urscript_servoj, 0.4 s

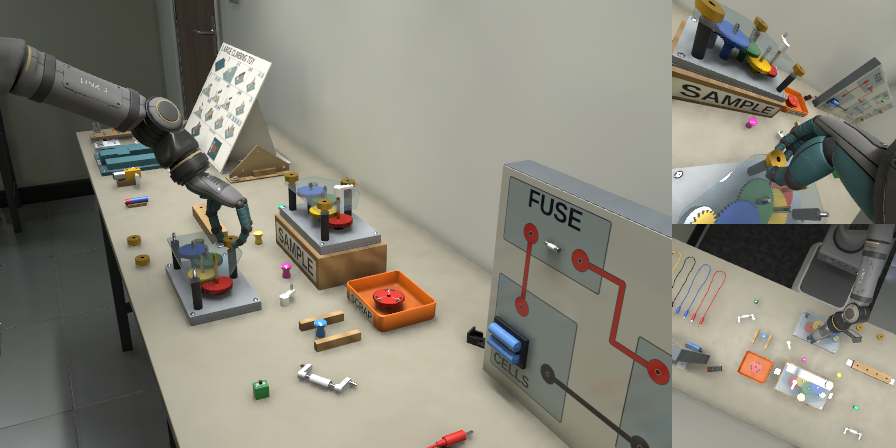R joints -23 21 -9 98 -40 47 84, 545 46 888, 0 0 -100, 71 -70 0, 18, tips 13 24 104, 18 56 105, 3 54 105. Torso joints 443. Base. Camera 315 -887 1321, 38 84 -40, 91 -41 -1
servoj([-0.4062, 0.3710, -0.1641, 1.7170, -0.6904, 0.8235, 1.4635])
rq_move(196)
set_thumb([0.013, 0.024, 0.104])
set_index([0.018, 0.056, 0.105])
set_middle([0.003, 0.054, 0.105])
set_torso([0.443])
set_base([0.000, 0.000, 0.0000])

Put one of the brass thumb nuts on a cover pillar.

servoj([-0.4073, 0.3701, -0.1639, 1.7178, -0.6904, 0.8227, 1.4654])
rq_move(163)
set_thumb([0.012, 0.018, 0.104])
set_index([0.018, 0.061, 0.105])
set_middle([0.003, 0.059, 0.105])
